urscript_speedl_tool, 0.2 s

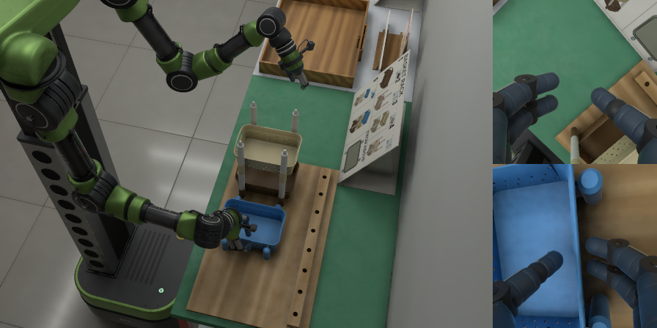R -21 1561 831, 37 93 6, -24 15 -96, 21, tips 0 -20 146, 12 18 147, -12 18 147. L 150 1332 1272, 26 95 14, 47 0 -88, 29, tips 0 24 146, 12 -22 146, -12 -23 146. Base. Camera 2483, -1 81 58, 100 1 0

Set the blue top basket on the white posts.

speedl(in_tool([0.000, -0.001, 0.007, 0.00, 0.00, 0.00]), a=5) # right
rq_move(232) # right
set_thumb([0.000, 0.026, -0.001]) # right
set_index([0.000, -0.020, 0.000]) # right
set_middle([0.000, -0.020, 0.000]) # right
speedl(in_tool([0.000, 0.000, 0.000, 0.00, 0.00, 0.00]), a=5) # left
rq_move(197) # left
set_thumb([0.000, 0.000, 0.000]) # left
set_index([0.000, 0.000, 0.000]) # left
set_middle([0.000, 0.000, 0.000]) # left
set_base([0.000, 0.000, 0.00])
